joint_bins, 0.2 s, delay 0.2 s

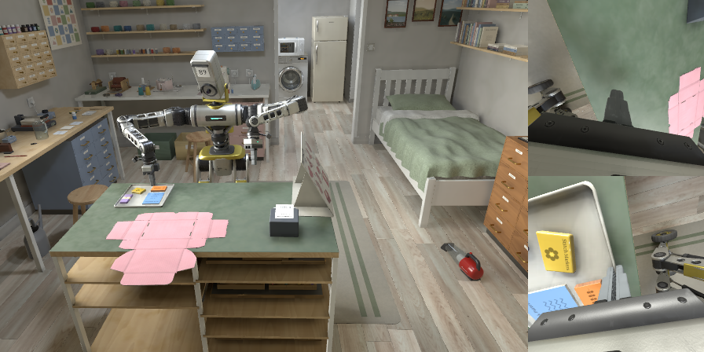R joints 86 76 -100 116 -97 78 -45, 369 -335 836, 1 0 -100, -100 6 -1, 3. L joints 123 58 -119 129 -98 72 -50, 414 216 958, 37 0 -93, 80 -50 32, 0. Torso joints 358. Base. Camera 2175 257 1704, -91 0 -42, 2 100 -3

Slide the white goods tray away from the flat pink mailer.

126 142 130 121 130 127 107 0 128 128 128 128 128 128 128 0 128 128 128 128
